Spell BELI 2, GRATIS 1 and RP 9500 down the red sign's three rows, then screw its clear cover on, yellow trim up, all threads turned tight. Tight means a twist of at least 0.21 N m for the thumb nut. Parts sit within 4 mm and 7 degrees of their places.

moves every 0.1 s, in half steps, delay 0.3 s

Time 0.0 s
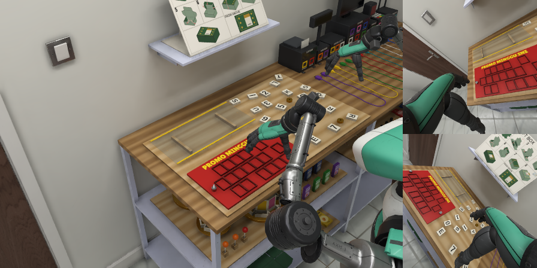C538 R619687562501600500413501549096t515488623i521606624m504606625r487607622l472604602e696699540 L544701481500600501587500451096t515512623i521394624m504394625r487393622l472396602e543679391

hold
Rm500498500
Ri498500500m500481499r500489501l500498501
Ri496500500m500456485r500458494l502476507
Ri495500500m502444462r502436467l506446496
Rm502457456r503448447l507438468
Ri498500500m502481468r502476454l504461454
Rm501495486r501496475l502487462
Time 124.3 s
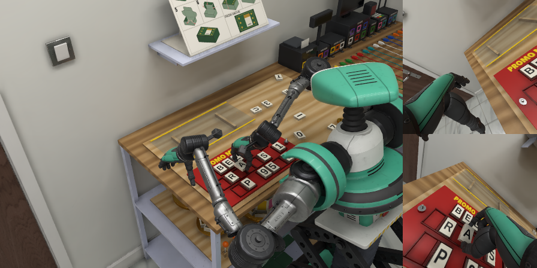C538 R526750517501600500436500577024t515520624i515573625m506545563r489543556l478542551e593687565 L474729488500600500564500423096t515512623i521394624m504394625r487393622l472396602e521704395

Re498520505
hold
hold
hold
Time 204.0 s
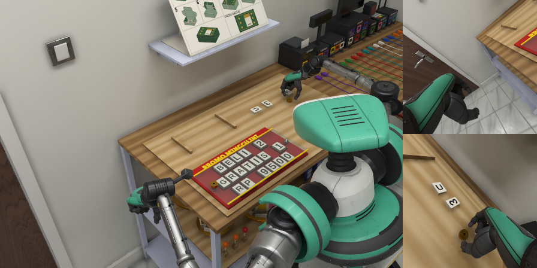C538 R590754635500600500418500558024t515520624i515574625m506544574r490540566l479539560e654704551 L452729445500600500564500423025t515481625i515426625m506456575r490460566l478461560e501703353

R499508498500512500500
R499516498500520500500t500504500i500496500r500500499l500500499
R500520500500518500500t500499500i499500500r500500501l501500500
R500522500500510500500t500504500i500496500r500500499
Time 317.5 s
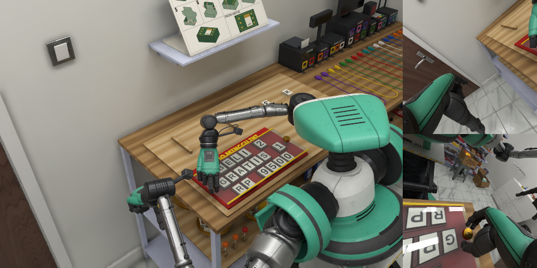C538 R501753496500600500498500400038t514519625i524572626m506572625r490540566l479539559e579703535 L452729445500600500564500423072t515512623i515394624m506456574r490460566l479461560e498712355

Rt501506499i500495499m500498500
Rt501511499i500489499m500492500
Rt500512500i500487499m500489500
Rt500510500i500494500m500495500
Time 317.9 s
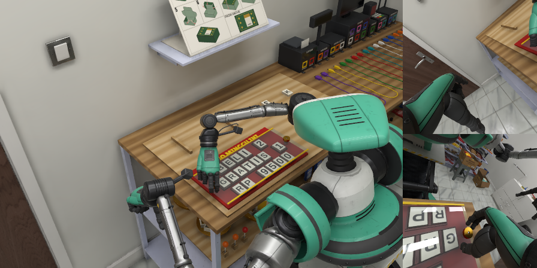C538 R501753497500600500499500400038t515520625i524574626m506572625r490540566l479539559e579703535 L452729445500600500564500423072t515512623i515394624m506456574r490460566l479461560e498712355

Rt500503500i500501500m500501500
Rt501506498i499495498m500496498
Rt502521492i498486496m500487495r500500497l500500498
Rt504533484i497479492m499480491l501500497
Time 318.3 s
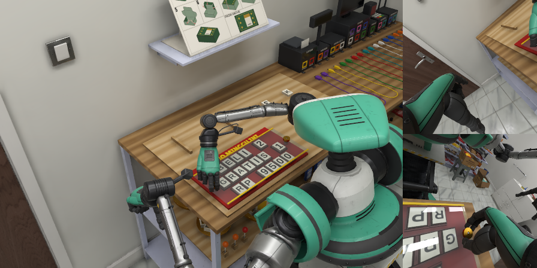C538 R501753497500600500499500400022t515529625i524567626m506566626r490540566l479539559e579703535 L452729445500600500564500423072t515512623i515394624m506456574r490460566l479461560e498712355

Rt505537482i496477491m499479490r500500497
R501498502r500500497l501501497
Rt504535483i496479492m501481491r500500497
Rt504534484m501482491l500500498
Rt503532486i498480493m501483492r500500497l500500498
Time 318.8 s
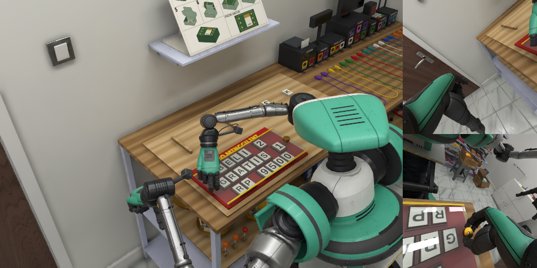C538 R501753497500600500499500400017t516532623i523564625m504563625r490540562l479539556e579703535 L452729445500600500564500423072t515512623i515394624m506456574r490460566l479461560e498712355

R501498502500502500500t502528488i498481494m499485494l500500498
R501498502500512500500t502526489i498483494m500486494r500501497l500501498e513488509
R501498502500528500500t501524490i496485495l500501498
R501498502500550500500t501522492m500487495r500501498
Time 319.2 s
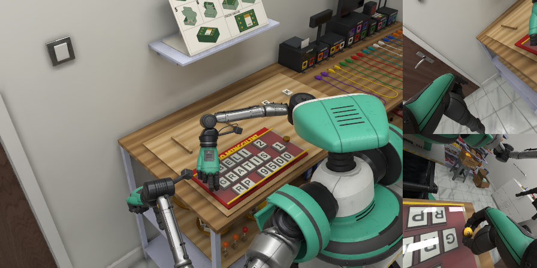C538 R501753497500600500498500400017t516531624i525564625m506563625r490540559l479540554e579703535 L452729445500600500564500423072t515512623i515394624m506456574r490460566l479461560e498712355

R501498502501566502500t502521493i497487496m499488495r500501499l500501499
R500498504501562502500l500501499e546472532
R500498504498546501500r500501499
R499498503500528500500t503521493r499501499
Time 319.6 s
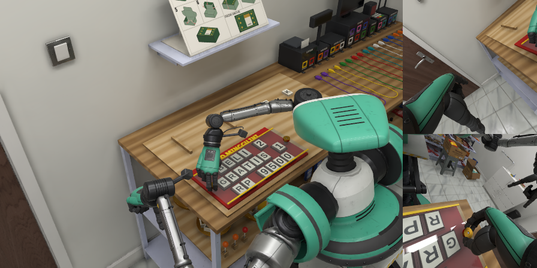C538 R501753497500600500466500406019t514530624i524564626m506563625r490541557l478541552e587700541 L452729445500600500564500423072t515512623i515394624m506456574r490460566l479461560e498712355

Rr499501499
Rt504522492
Rr500501500
hold
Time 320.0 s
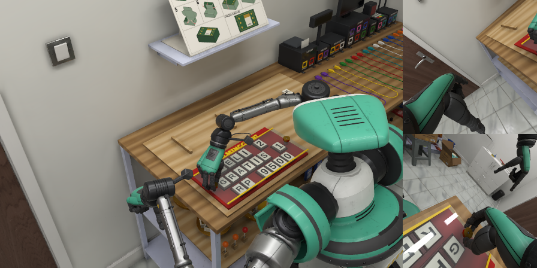C538 R501753497500600500446500416018t514530624i525564626m506563625r490542556l478542551e591696543 L452729445500600500564500423072t515512623i515394624m506456574r490460566l479461560e498712355

Rt505523491i497486495
R499498503500502500500i496485495m500487494
R499498503500510500500
R499498503500520500500t504524491
R499498503501528502500t505526490i497484494
R499498503501528502500m499486494
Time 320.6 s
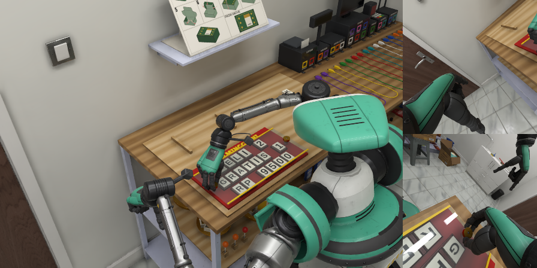C538 R501753497501600500444500417018t514530624i524564626m506563625r490543556l478542551e591696544 L452729445500600500564500423072t515512623i515394624m506456574r490460566l479461560e498712355

R499498503500520500500e508474498
hold
hold
hold
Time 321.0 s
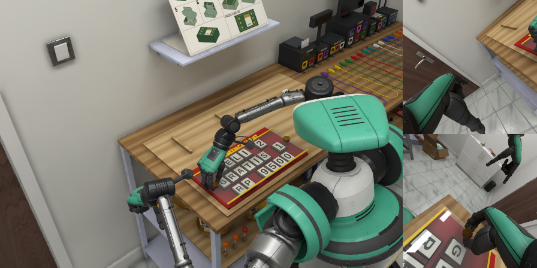C538 R501753496500600500431500428018t514530624i524564625m506563625r490543556l478542551e594692544 L452729445500600500564500423072t515512623i515394624m506456574r490460566l479461560e498712355

hold
R499498503501508502500m500488495
R499498503501516502500
R499496503500522500500
R499498503500522500500
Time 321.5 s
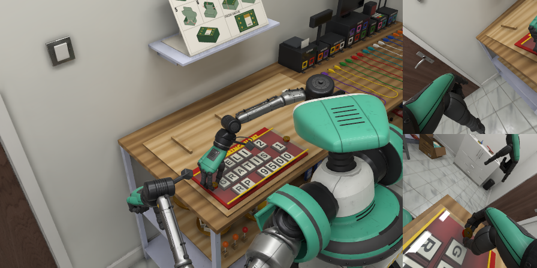C538 R501753496500600500430500429018t514530624i524564625m506563625r490543556l478542551e594691544 L452729445500600500564500423072t515512623i515394624m506456574r490460566l479461560e498712355

R499498503500516500500
Rt507525490i498485495
hold
hold
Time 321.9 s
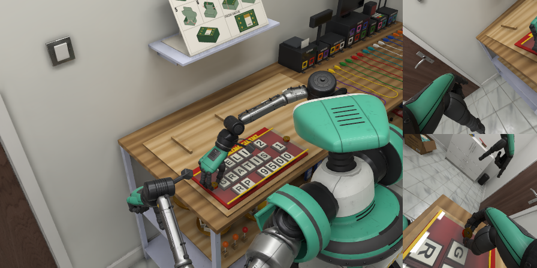C538 R501753496500600500421500439018t514530624i524564625m506563625r490543556l478542551e595687544 L452729445500600500564500423072t515512623i515394624m506456574r490460566l479461560e498712355

R499496503500508500500
R499496503500516500500
R499496503501520502500
R499496503501522502500
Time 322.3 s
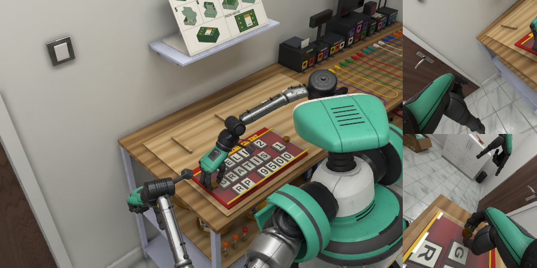C538 R501753497500600500419500441018t514530624i525564625m506563625r490543556l478542551e595686543 L452729445500600500564500423072t515512623i515394624m506456574r490460566l479461560e498712355

R498496501500516500500
R498496501500508500500t507524491
hold
Ri497486495m499489495
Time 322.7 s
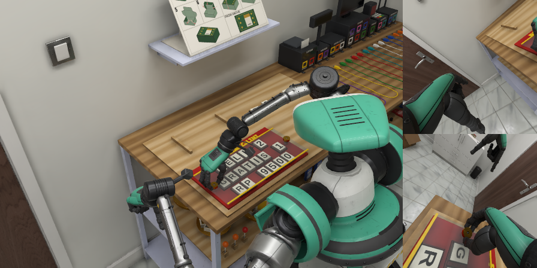C538 R501753497500600500412500452018t514530624i525564625m506563625r490543556l478542551e596681542 L452729445500600500564500423072t515512623i515394624m506456574r490460566l479461560e498712355

Rt508524491
hold
R498498501500504500500
R498496501500514500500
R500496500500522500500e498456477
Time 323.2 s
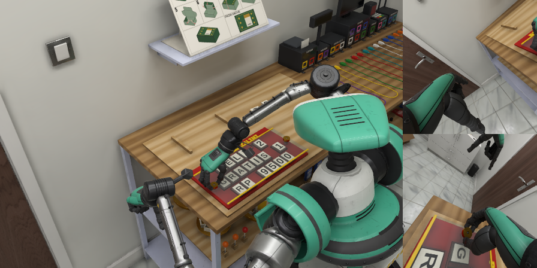C538 R501753497500600500411500454018t514530624i525564625m505562625r490543556l478542551e596681542 L452729445500600500564500423072t515512623i515394624m506456574r490460566l479461560e498712355

R500496500500518500500
R500496500500510500500
hold
hold
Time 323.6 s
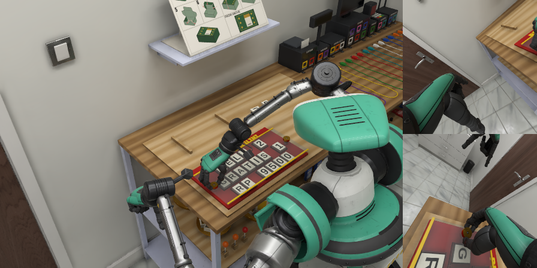C538 R501753497500600500407500464018t514530624i525563625m505562625r490543556l478542551e596675539 L452729445500600500564500423072t515512623i515394624m506456574r490460566l479461560e498712355

hold
R498496501500514500500e498488492
R498496501500524500500e497484488
R499496498500520500500e498488492
R499496498500510500500t509525491i496485495m500492497e500500500
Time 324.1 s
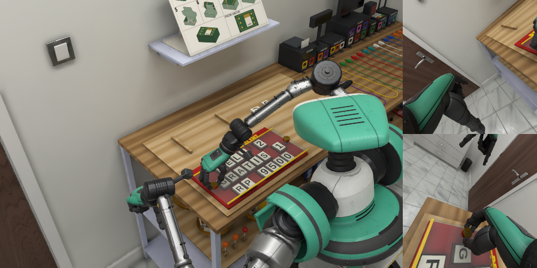C538 R501753497500600500406500466018t514530624i525563625m505562625r490543556l478542551e596674538 L452729446500600500564500423072t515512623i515394624m506456574r490460566l479461560e498712355

Re501502502
hold
Rt510523492m501494498
hold
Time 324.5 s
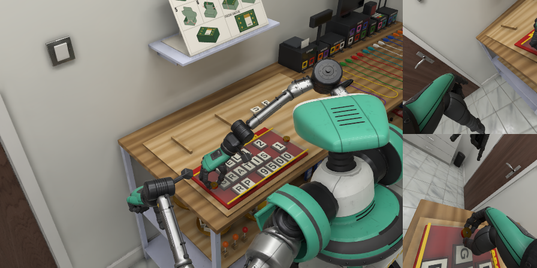C538 R501753497500600500403500477017t514530624i525563625m505560624r490543556l478542551e596673537 L452729446500600500564500423072t515512623i515394624m506456574r490460566l479461560e498712355

R501498497500500500500t507517495i497489497m500496499
R501498497500492500500t502506499i499496499m499498499
R501498497500486500500t499500500i500501500m499500500
R501498497500484500500t500499500m500501500
R501500497500484500500t500499500i500502500m500502500
